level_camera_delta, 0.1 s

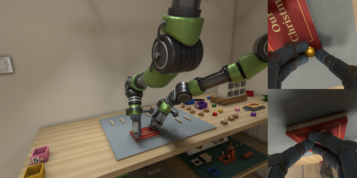R 70 374 706, -60 79 -16, 19 -5 -98, 0, tips 0 -5 145, 12 3 143, -12 4 146. L -10 374 629, 0 100 1, -4 1 -100, 9, tips 0 13 145, 12 -14 146, -12 -13 146. Base. Camera 415, -2 24 97, 100 7 0

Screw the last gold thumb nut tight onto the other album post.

R502505500500500499500t500502500i500502502m500500499 L498501501499570501491t500496499i500504499m500504499 B500500500
